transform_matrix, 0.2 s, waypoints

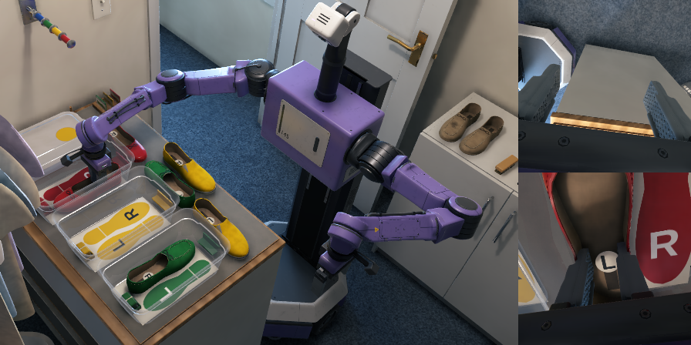R 620 -383 852, 0 0 -100, 0 -100 0, 29. L 419 379 980, 0 0 -100, 100 0 0, 94. Base. Camera 1214 729 2204, -54 -43 -72, -71 70 11
right matrix: 1.000 0.001 0.000 0.620 0.001 -1.000 0.002 -0.383 0.000 -0.002 -1.000 0.852; gripper: 0.029
left matrix: 0.001 1.000 0.000 0.419 1.000 -0.001 0.000 0.379 0.000 0.000 -1.000 0.980; gripper: 0.094
base: 0.000 0.000 0.000

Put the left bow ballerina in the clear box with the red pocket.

right matrix: 1.000 0.001 0.004 0.620 0.001 -1.000 0.001 -0.383 0.004 -0.001 -1.000 0.848; gripper: 0.040
left matrix: 0.001 1.000 0.000 0.418 1.000 -0.001 0.000 0.379 0.000 0.000 -1.000 0.980
